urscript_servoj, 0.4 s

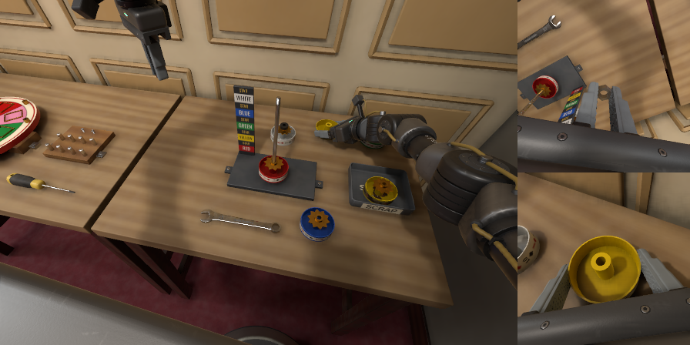R joints 73 2 -92 23 -23 20 -110, 822 -44 17, 55 61 -57, 74 -67 0, 83. L joints 141 30 -137 90 -75 42 101, 538 344 317, 0 0 -100, 59 80 0, 16. Torso joints 696. Base. Head 15 50. Camera 125 20 567, 62 17 -77, 26 -97 0
servoj([1.2827, 0.0434, -1.6104, 0.3954, -0.3979, 0.3572, -1.9218]) # right
rq_move(62) # right
servoj([2.4536, 0.5238, -2.3837, 1.5731, -1.3081, 0.7303, 1.7661]) # left
rq_move(218) # left
set_torso([0.696])
set_base([0.000, 0.000, 0.0000])
set_head([0.2609, 0.8760])

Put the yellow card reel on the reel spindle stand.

servoj([1.3443, 0.1471, -1.5503, 0.6370, -0.4736, 0.2212, -1.8877]) # right
rq_move(69) # right
servoj([2.4549, 0.5250, -2.3830, 1.5756, -1.3083, 0.7296, 1.7675]) # left
rq_move(255) # left
set_base([0.000, 0.000, -0.0002])
